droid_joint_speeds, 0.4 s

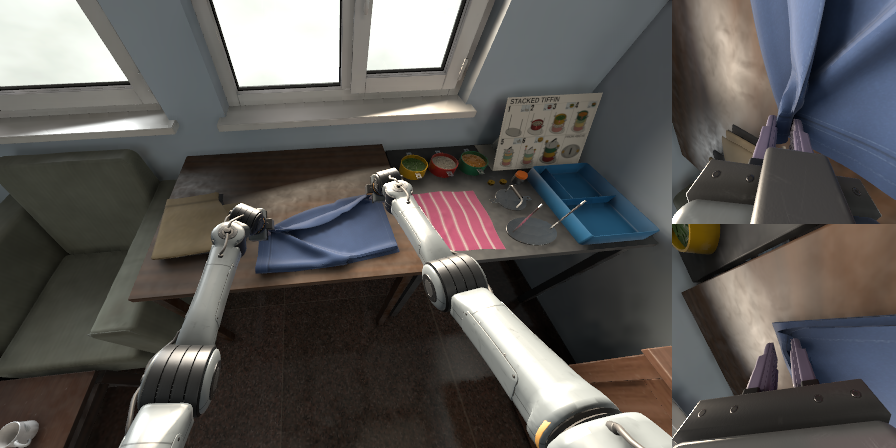R joints 56 9 -2 28 -3 -51 -79, 799 -360 813, 53 -12 -84, -82 18 -55, 22. L joints 54 -6 -21 36 -19 -59 -63, 758 63 813, 46 -10 -88, -86 19 -47, 22. Torso joints 378. Base. Head -18 54. Camera 229 -23 1502, 56 -18 -81, -31 -95 0

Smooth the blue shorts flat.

[0.16, -0.01, -0.04, -0.34, 0.04, 0.32, -0.01, 0.77, 0.05, -0.01, -0.06, -0.10, 0.09, 0.20, -0.03, 0.77, 0.000, 0.000, 0.000, 0.000, 0.00, 0.00]
